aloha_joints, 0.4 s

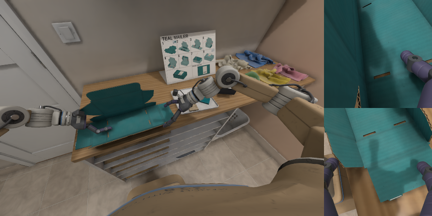R joints 60 48 -59 106 -61 2 158, 416 -137 42, 16 69 -70, 95 -31 -9, 120, tips 0 -69 146, 0 68 146. L joints 67 43 -75 77 -48 29 109, 472 146 30, 10 -84 -54, -94 9 -32, 63, tips 0 43 146, 0 -37 146. Torso joints 466. Base. Camera 97 -23 482, 63 -18 -76, -28 -96 0
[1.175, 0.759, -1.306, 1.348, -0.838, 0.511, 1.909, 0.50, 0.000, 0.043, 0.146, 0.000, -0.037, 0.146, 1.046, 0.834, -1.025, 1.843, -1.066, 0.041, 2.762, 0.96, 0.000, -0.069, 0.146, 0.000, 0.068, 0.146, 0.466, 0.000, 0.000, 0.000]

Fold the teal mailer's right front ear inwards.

[1.156, 0.761, -1.308, 1.356, -0.819, 0.487, 1.896, 0.39, 0.000, 0.041, 0.146, 0.000, -0.032, 0.146, 1.089, 0.714, -1.058, 1.597, -1.058, 0.049, 2.657, 0.95, 0.000, -0.069, 0.146, 0.000, 0.068, 0.146, 0.465, 0.000, 0.000, 0.000]
